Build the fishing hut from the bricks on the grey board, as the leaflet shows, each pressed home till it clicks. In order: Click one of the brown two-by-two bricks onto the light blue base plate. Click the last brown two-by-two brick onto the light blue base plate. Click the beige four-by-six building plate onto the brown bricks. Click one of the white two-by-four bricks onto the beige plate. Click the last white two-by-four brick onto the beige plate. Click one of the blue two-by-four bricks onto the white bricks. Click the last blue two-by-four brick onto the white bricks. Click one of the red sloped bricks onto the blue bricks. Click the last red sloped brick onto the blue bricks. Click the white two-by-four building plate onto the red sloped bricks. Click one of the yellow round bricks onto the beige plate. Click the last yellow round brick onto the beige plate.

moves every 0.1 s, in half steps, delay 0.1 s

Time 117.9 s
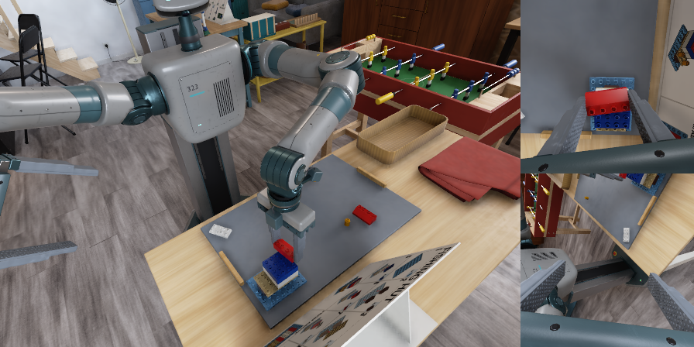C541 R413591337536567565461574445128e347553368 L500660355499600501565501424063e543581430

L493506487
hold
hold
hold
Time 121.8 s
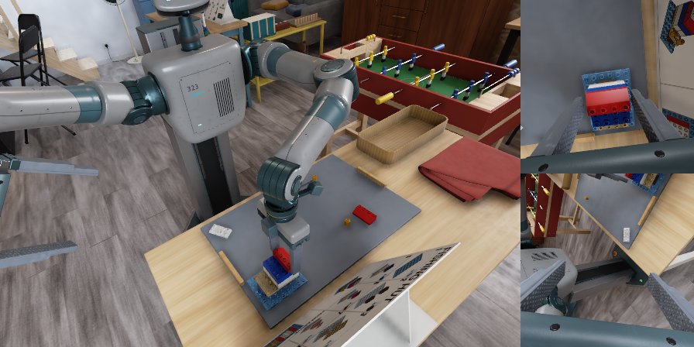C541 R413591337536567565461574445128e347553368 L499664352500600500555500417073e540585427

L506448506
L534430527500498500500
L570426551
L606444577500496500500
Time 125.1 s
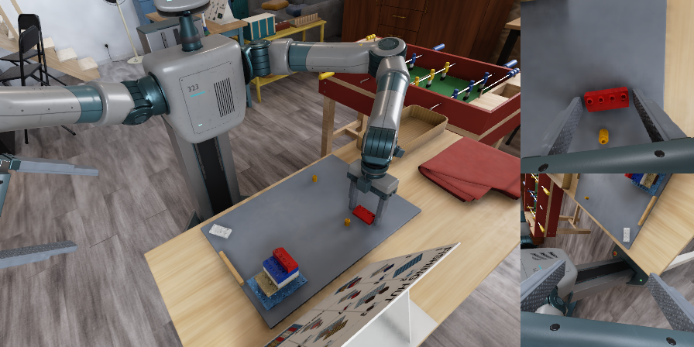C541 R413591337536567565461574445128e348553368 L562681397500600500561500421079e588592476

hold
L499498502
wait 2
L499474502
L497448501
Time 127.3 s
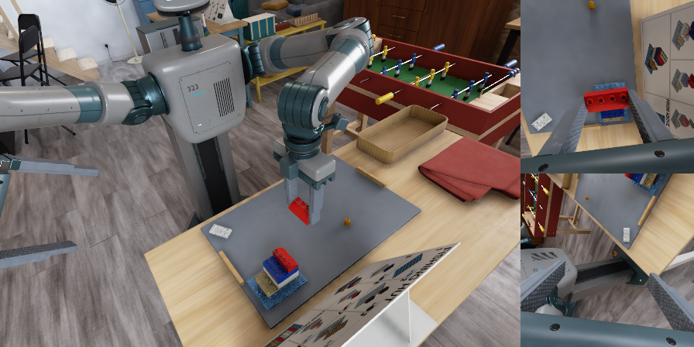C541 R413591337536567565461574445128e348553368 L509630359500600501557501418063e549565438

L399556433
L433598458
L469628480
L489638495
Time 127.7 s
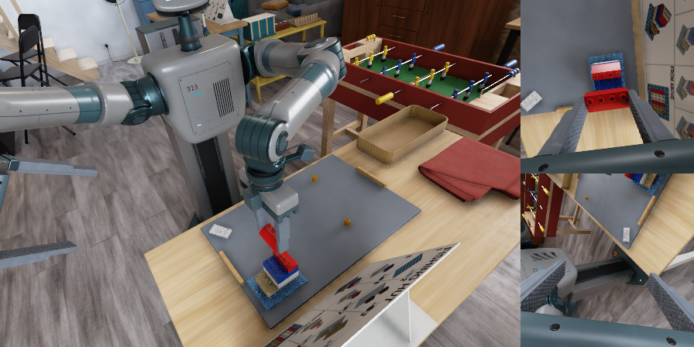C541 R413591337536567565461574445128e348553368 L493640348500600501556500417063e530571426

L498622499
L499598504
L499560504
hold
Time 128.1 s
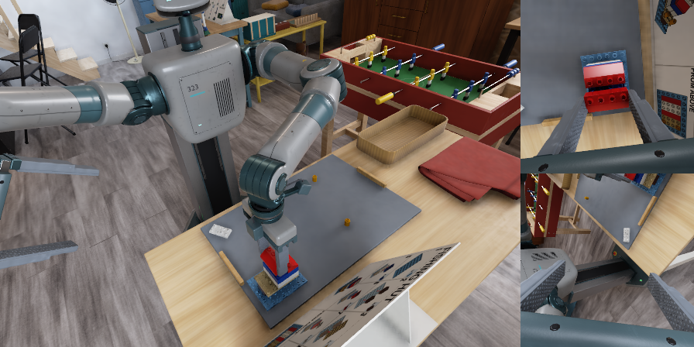C541 R413591337536567565461574445128e348553368 L492659347500600500556500417063e531582423

hold
hold
L501498503
L501498503
hold
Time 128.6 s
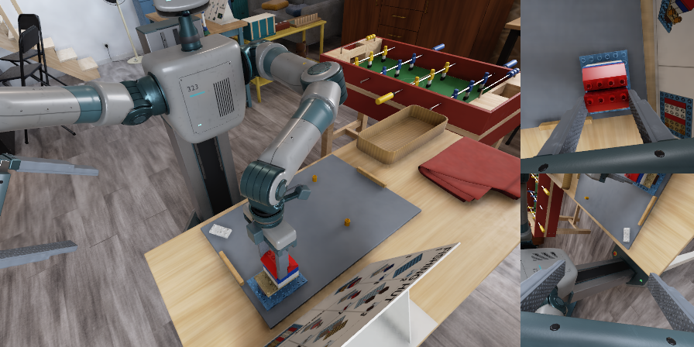C541 R413591337536567565461574445128e347553368 L492661347500600500556500417063e531585423

hold
L505500506500502500500
L508502507
hold
L505502506
L501504504
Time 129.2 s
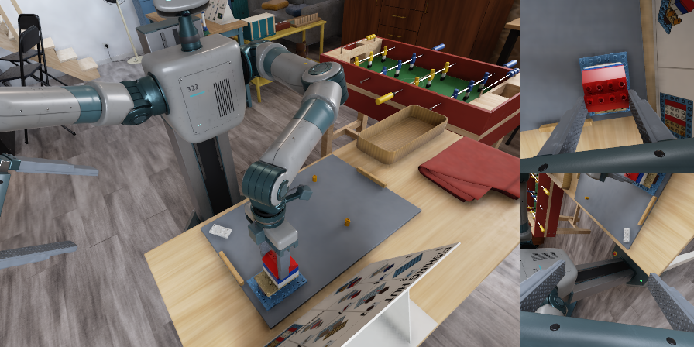C541 R413591337536567565461574445128e347553368 L493662348500600500555500417063e532585424

L501506503
L501512503e491506495
L499520502
L499526502
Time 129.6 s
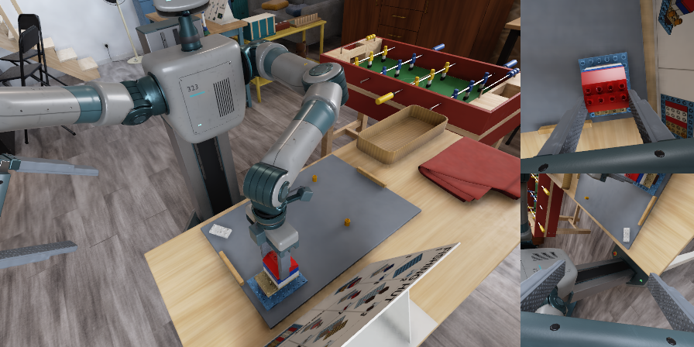C541 R413591337536567565461574445128e348553368 L493663348500600500555500417063e532585424

L501534503
L501536503
L501528503
L501512504
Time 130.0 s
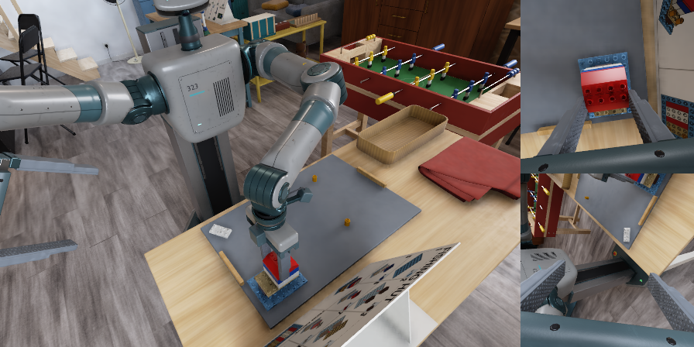C541 R413590337536567564461574445128e348553368 L493664348500600500555500417063e532586423

L501496504
L501492504
hold
hold
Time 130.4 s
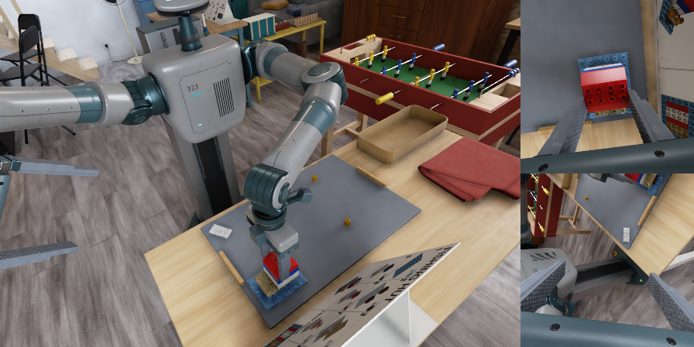C541 R413591337536567565461574445128e348553368 L493664348500600500555500417063e532585424

L499492504
hold
hold
hold
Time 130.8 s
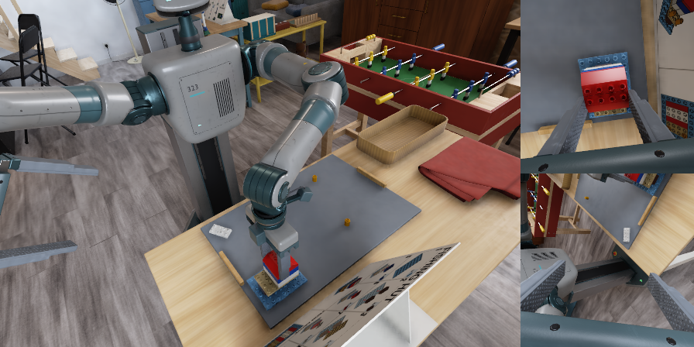C541 R413591337536567564461574445128e347553368 L493663348500600500555500417063e532585424

L501500503
L501504503500500500510
hold
hold
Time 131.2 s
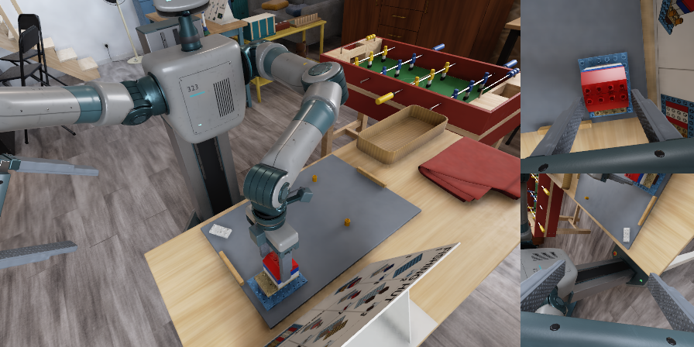C541 R413591337536567565461574445128e348553368 L493663348500600500555500417073e532585424

hold
L501494504
L501474504
L498446506
L489412515498494499500
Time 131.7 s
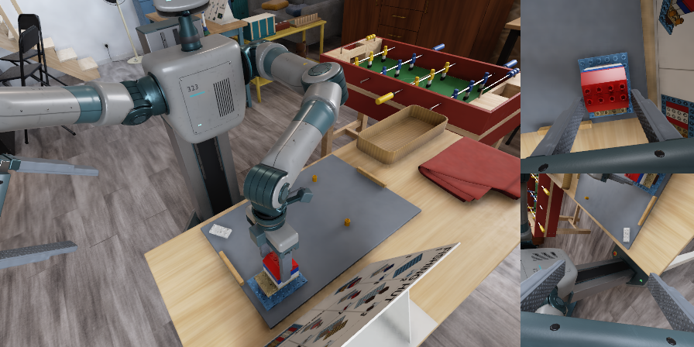C541 R413591337536567565461574445128e348553368 L493663348500600500555500417073e532585424

L474390532500486500500
L446396561500474500500
L420422590500466500500
L400456614500462500500
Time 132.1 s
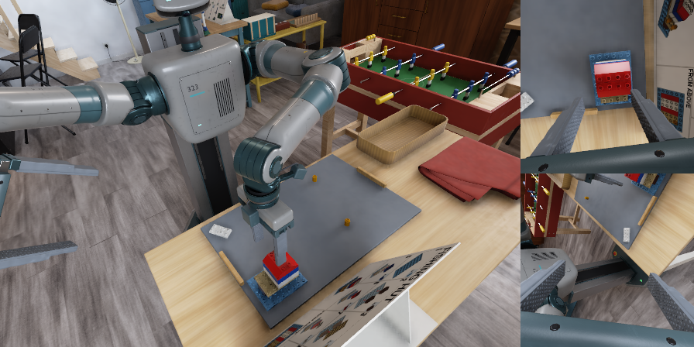C541 R413591337536567565461574445128e347553368 L489648351500600499561500420073e533575426

L393486624502460501503e496450513
L390514627502460501500
L390538625502462501500
L396564621502464501500
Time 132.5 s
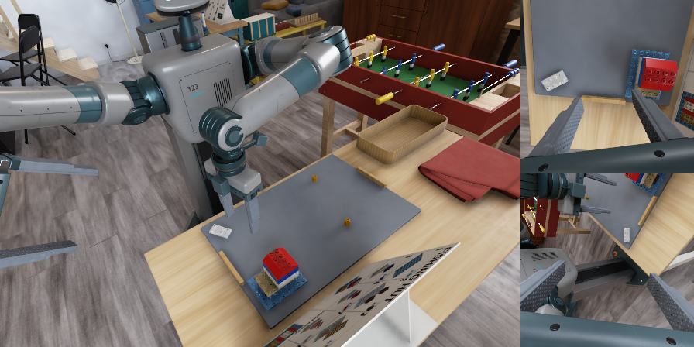C541 R413591337536567565461574445128e348553368 L473643369500600499576499435076e533565429

L404586608501466503500
L422608591501468503500
L441620570501474503503
L463610545
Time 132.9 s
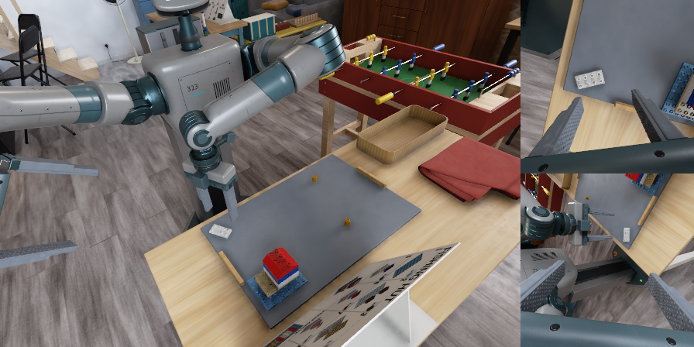C541 R413591337536567565461574445128e348553368 L456656387501600499588499452076e528565427

L479590527502492501500
L491556514
hold
L499508504
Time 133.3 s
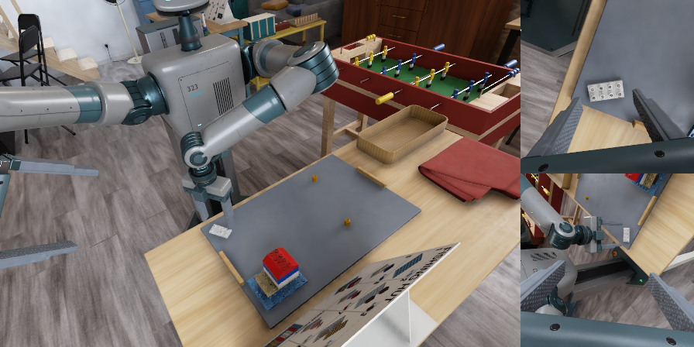C541 R413591337536567565461574445128e348553368 L452672392501600500591500458079e524573423

hold
hold
hold
hold
L501512503
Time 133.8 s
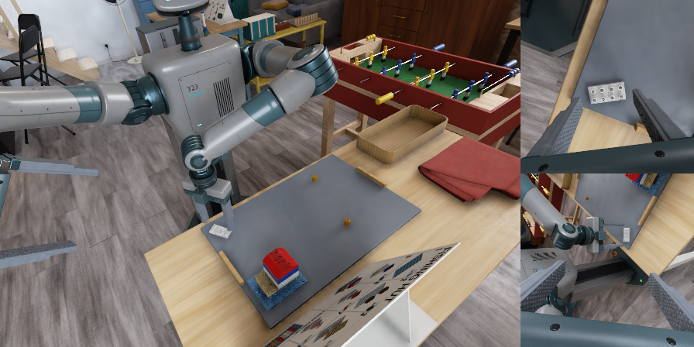C541 R413591337536567565461574445128e348553368 L451673392500600500591500458079e524574423

L501526503
L501542503
L501546503
L501538503
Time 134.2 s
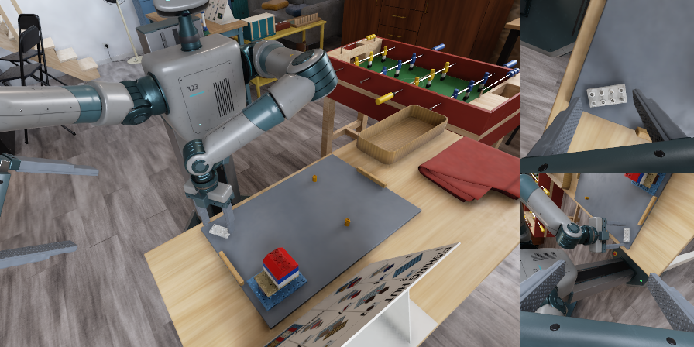C541 R413591337536567565461574445128e348553368 L451678392500600500591500458079e524576422

L501524503e495512496
hold
L499502502
hold
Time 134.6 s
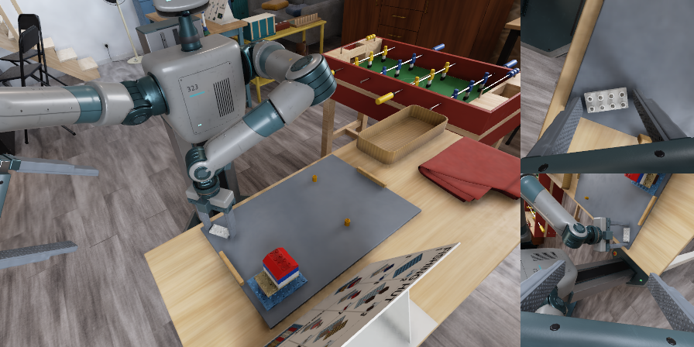C541 R413591337536567565461574445128e348553368 L452682392500600500591500458079e523579421

L499498502499500502484
hold
L501498503
hold
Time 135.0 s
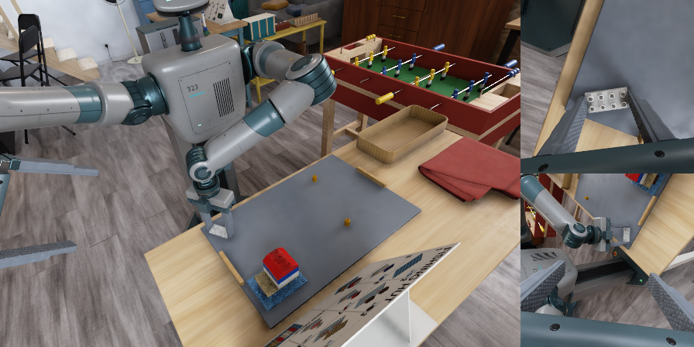C541 R413591337536567565461574445128e348553368 L452682392500600500591500458064e523579421

hold
L499500502
L499502502498500499490
L499502502498500499490
L501502503500500500490
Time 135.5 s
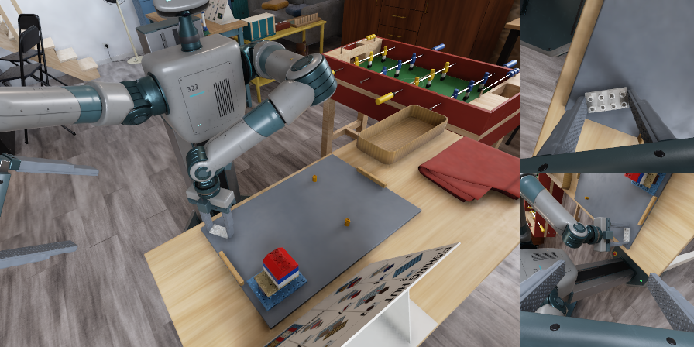C541 R413591337536567565461574445128e348553368 L452682392500600500591500458063e523579421

L501502503500500500500
hold
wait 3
L501476503
L505448497500502500500
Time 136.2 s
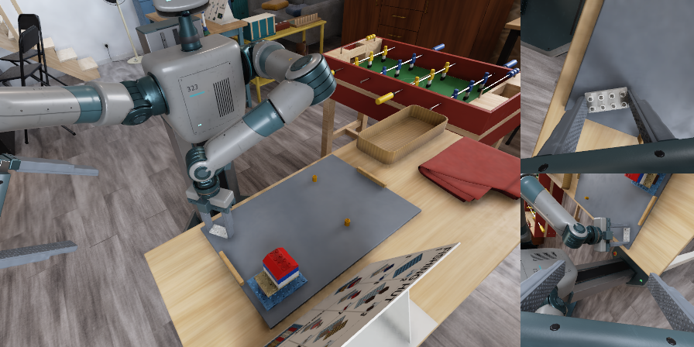C541 R413591337536567565461574445128e348553368 L452682392500600500591500458063e523579421

L520410483500510500500
L540386466500518500500
L564382440500526500500
L585394422500532500500
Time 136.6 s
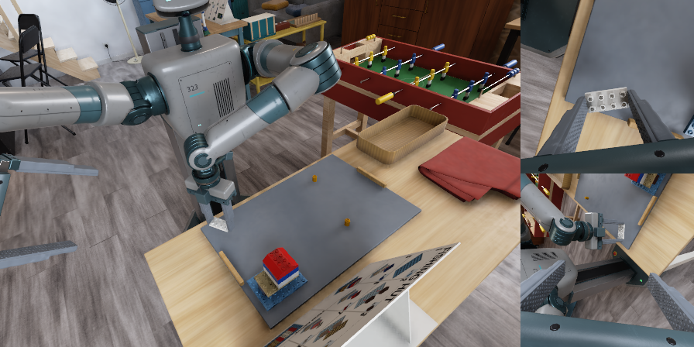C541 R413591337536567565461574445128e348553368 L455669389500600500588500453063e526573424

L603416404500536500500
L614436395500538500500
L620454390500538500500
L623472387500538500500
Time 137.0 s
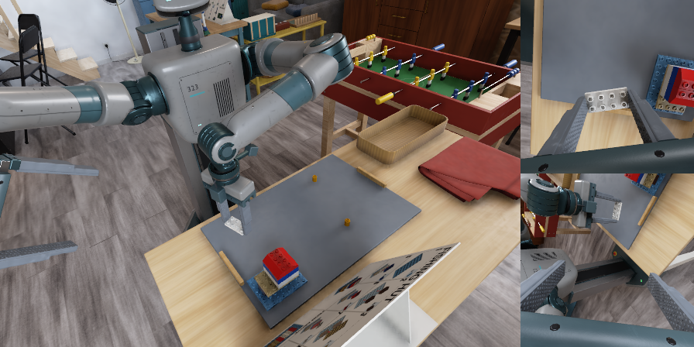C541 R413591337536567565461574445128e348553368 L472655373499600500577501436063e534570428

L620490390499540497500
L611504398499538497500
L585520422497532497500
L558528447496522499500
